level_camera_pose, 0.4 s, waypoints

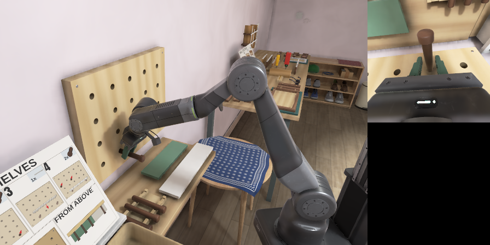R -211 584 830, -39 91 15, -43 -4 -90, 34. Base. Camera 743, 1 47 88, 100 -2 0
R447646457461591515457496410034 B500500500

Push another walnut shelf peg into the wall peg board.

R459638451462591514457496410034
